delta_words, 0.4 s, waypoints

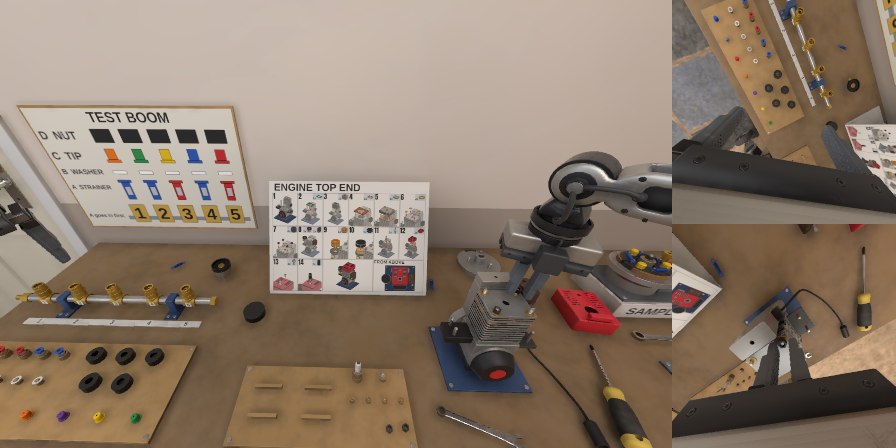R 324 343 310, 0 100 1, 91 0 -42, 15. L -415 231 221, -15 96 25, 63 -10 77, 110. Base. Camera 542, 0 55 83, 100 0 0

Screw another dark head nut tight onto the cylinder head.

R right 5 ccw 49 open 1 L right 0 B500500500
